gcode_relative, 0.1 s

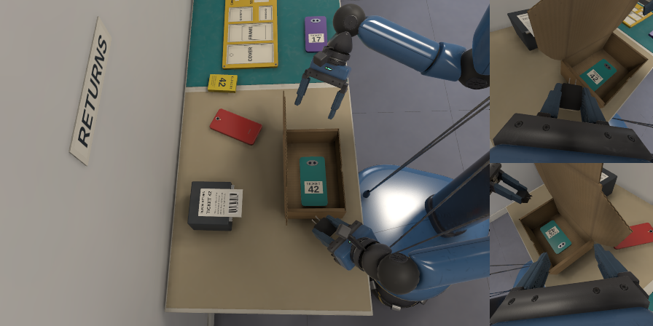R 405 -251 158, 47 53 -71, 74 -67 -1, 84. L 470 55 114, 36 -66 -66, -88 -48 0, 37. Base. Camera 632 231 1038, -1 -39 -92, -97 23 -8

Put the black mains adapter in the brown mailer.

T1 G91 G1 X2.9 Y-20.2 Z2.9 A-0.4 B0.0 C-4.2 S84.4
T2 G91 G1 X-3.6 Y-17.5 Z2.0 A-0.2 B0.0 C-3.9 S0.0
